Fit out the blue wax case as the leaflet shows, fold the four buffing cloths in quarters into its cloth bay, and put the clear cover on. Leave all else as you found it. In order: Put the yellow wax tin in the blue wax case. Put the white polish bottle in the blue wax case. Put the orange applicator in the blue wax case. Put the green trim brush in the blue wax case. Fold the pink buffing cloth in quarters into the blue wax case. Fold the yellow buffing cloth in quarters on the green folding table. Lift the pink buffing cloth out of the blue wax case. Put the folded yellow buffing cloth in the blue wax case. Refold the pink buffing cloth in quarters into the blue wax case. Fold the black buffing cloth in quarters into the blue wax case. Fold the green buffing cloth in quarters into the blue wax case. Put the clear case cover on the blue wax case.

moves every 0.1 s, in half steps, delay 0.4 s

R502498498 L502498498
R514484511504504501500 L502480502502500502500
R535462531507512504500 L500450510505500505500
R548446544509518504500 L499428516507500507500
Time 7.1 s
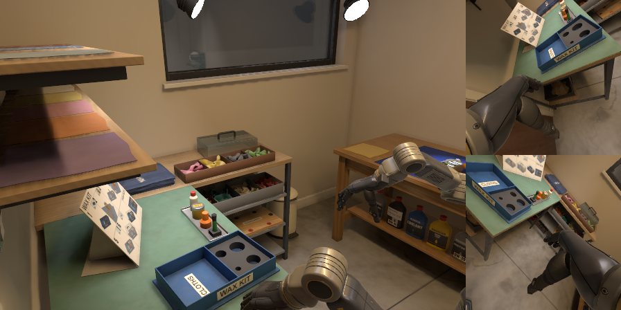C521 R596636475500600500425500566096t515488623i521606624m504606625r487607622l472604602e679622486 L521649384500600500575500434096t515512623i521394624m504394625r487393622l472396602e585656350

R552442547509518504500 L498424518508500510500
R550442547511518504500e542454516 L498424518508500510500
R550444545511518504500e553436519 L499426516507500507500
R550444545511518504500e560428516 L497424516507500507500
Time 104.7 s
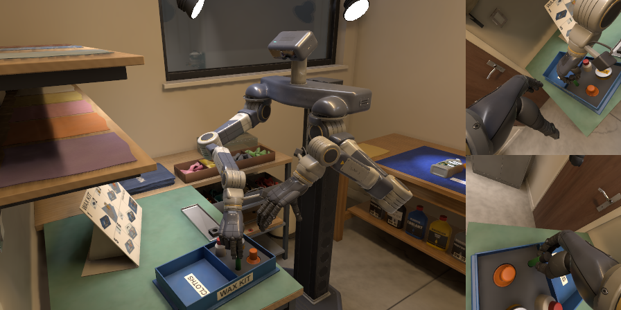C521 R501668470503600501492501400010t515533625i524558625m506559624r490543556l478541551e474610570 L532628454500600500597500524096t515512623i521394624m504394625r487393622l472396602e620620477

hold
hold
hold
R501502504
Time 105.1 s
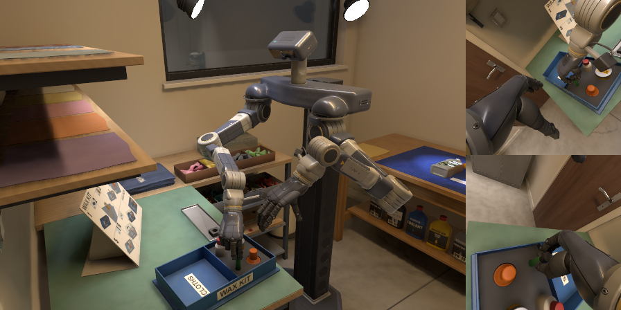C521 R501669471502600501491501400010t515533625i524558625m506559625r490543556l478541551e474610570 L532628454500600500597500524096t515512623i521394624m504394625r487393622l472396602e620620477

R501508504
R500512502
R500512502
R502512502
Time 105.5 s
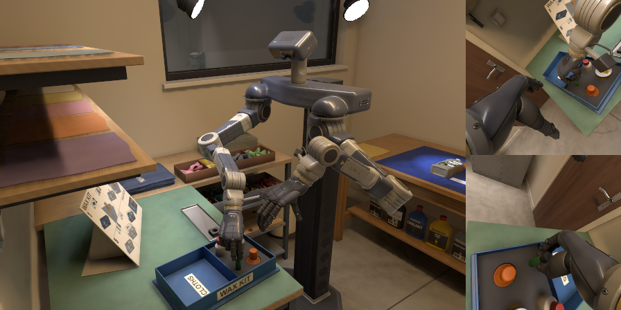C521 R501670470502600501492501400010t514533625i524558625m506559625r490543556l478541551e475610570 L532628454500600500597500524096t515512623i521394624m504394625r487393622l472396602e620620477

R501512504
R501512504
R500510502
R500508502
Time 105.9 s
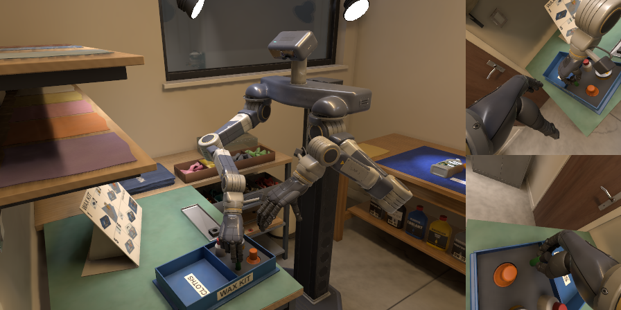C521 R501673470503600501492501400010t514533625i524558625m506559625r490543556l478541551e475612570 L532628454500600500597500524096t515512623i521394624m504394625r487393622l472396602e620620477

R502506502
R502506502
R501506504t502510497i498493498
R499506504t502512496m500496498
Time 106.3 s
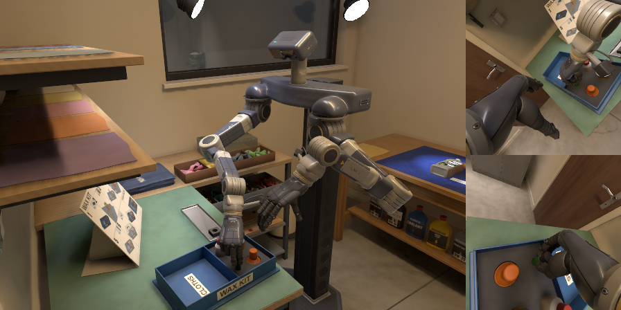C521 R501675470502600501492501400010t514533625i524558625m506559625r490543556l478541551e476613570 L532628454500600500597500524096t515512623i521394624m504394625r487393622l472396602e620620477

Rt502513495m500495498
Rt502513496
Ri498493497
hold
